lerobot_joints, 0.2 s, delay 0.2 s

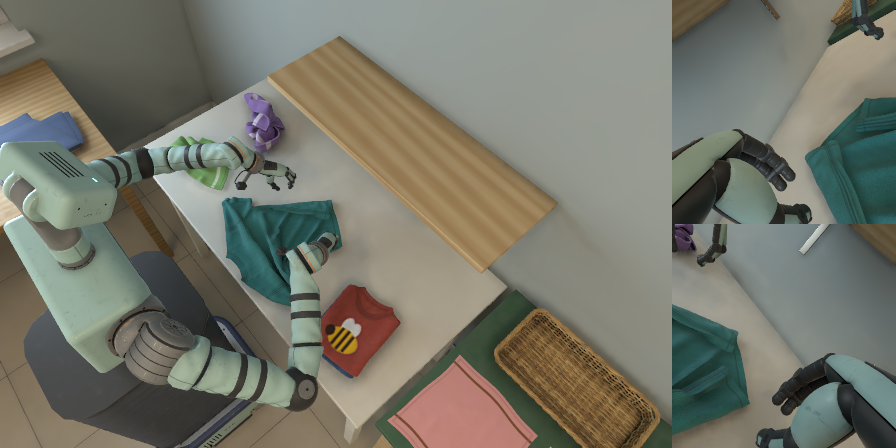R joints 38 48 -34 113 55 -79 63, 517 -168 119, 13 9 -99, 96 26 14, 24, tips 13 21 104, 18 58 105, 4 58 106. L joints 46 33 -35 98 60 -76 42, 557 83 121, 10 -11 -99, -86 49 -15, 24, tips 13 -21 104, 17 -58 105, 4 -58 105. Torso joints 253. Base. Camera 140 -643 1276, 34 39 -86, 76 -65 0
{"right_j1.pos": 37.6, "right_j2.pos": 47.6, "right_j3.pos": -34.5, "right_j4.pos": 113.2, "right_j5.pos": 55.1, "right_j6.pos": -78.8, "right_j7.pos": 63.2, "right_grip.pos": 30, "right_thumb_x.pos": 12.7, "right_thumb_y.pos": 20.6, "right_thumb_z.pos": 104.3, "right_index_x.pos": 17.5, "right_index_y.pos": 57.5, "right_index_z.pos": 105.4, "right_middle_x.pos": 3.6, "right_middle_y.pos": 57.6, "right_middle_z.pos": 105.7, "left_j1.pos": 46.1, "left_j2.pos": 32.9, "left_j3.pos": -34.5, "left_j4.pos": 97.7, "left_j5.pos": 59.6, "left_j6.pos": -75.7, "left_j7.pos": 42.4, "left_grip.pos": 30, "left_thumb_x.pos": 12.7, "left_thumb_y.pos": -21.0, "left_thumb_z.pos": 104.3, "left_index_x.pos": 17.3, "left_index_y.pos": -57.6, "left_index_z.pos": 105.0, "left_middle_x.pos": 3.5, "left_middle_y.pos": -57.7, "left_middle_z.pos": 105.3, "t1.pos": 252.8, "forward.pos": 0.0, "left.pos": 0.0, "turn_left.pos": 0.0}

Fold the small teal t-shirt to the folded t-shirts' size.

{"right_j1.pos": 36.7, "right_j2.pos": 48.4, "right_j3.pos": -34.0, "right_j4.pos": 115.9, "right_j5.pos": 54.9, "right_j6.pos": -80.0, "right_j7.pos": 64.6, "right_grip.pos": 30, "right_thumb_x.pos": 12.7, "right_thumb_y.pos": 20.7, "right_thumb_z.pos": 104.4, "right_index_x.pos": 17.6, "right_index_y.pos": 58.3, "right_index_z.pos": 105.3, "right_middle_x.pos": 3.6, "right_middle_y.pos": 57.6, "right_middle_z.pos": 105.9, "left_j1.pos": 45.4, "left_j2.pos": 33.7, "left_j3.pos": -34.3, "left_j4.pos": 100.6, "left_j5.pos": 59.7, "left_j6.pos": -77.3, "left_j7.pos": 44.2, "left_grip.pos": 30, "left_thumb_x.pos": 12.7, "left_thumb_y.pos": -20.5, "left_thumb_z.pos": 104.3, "left_index_x.pos": 17.4, "left_index_y.pos": -58.2, "left_index_z.pos": 105.1, "left_middle_x.pos": 3.4, "left_middle_y.pos": -58.0, "left_middle_z.pos": 105.3, "t1.pos": 252.8, "forward.pos": 40.7, "left.pos": 0.0, "turn_left.pos": 0.0}
